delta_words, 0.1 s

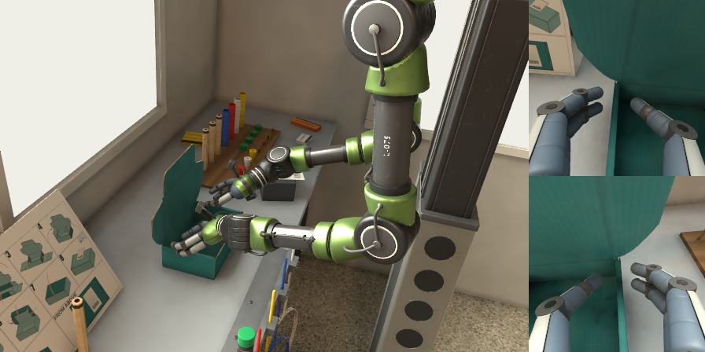R -82 821 1241, -78 59 22, 27 0 96, 37, tips 0 -28 145, 12 26 147, -12 26 147. L -142 820 1027, -78 59 21, 26 1 96, 36, tips 0 27 145, 12 -26 146, -12 -26 147. Base. Camera 920, 4 51 86, 100 -9 0

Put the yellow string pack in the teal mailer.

R up 3 open 7t500494500i500506500m500507500 L up 2 near 3 open 1t500500500i500500500m500500500 B500500500
